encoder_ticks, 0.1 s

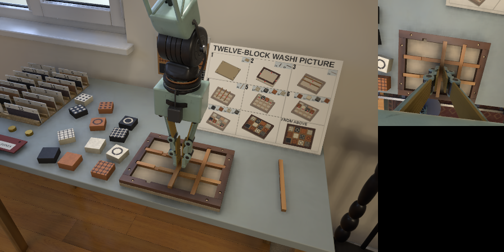R joints 11 46 109 0 26 -11, 754 -145 50, 0 0 -100, 0 -100 0, 11. Torso joints 143. Camera 193 -326 614, 77 22 -60, 30 -96 3
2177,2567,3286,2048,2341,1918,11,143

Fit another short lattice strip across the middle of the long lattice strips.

2177,2571,3286,2048,2335,1918,0,143
